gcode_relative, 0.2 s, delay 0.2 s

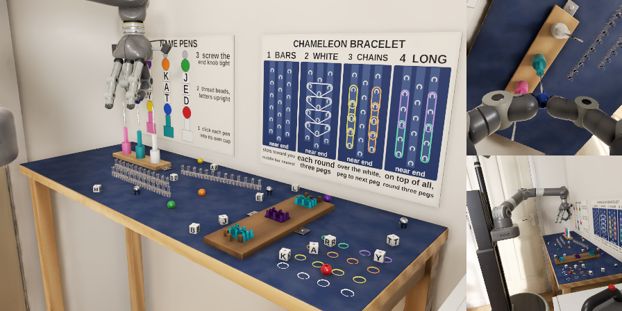R 638 197 178, -5 -4 -100, -92 -38 6, 7, tips 0 -18 158, 30 100 174, 0 12 159, -30 100 174. Base. Camera -156 -706 336, 78 57 -26, 59 -81 0

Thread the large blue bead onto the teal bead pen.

G91 G1 X0.2 Y-0.3 Z-1.5 A-0.9 B-0.2 C0.1 S0.0
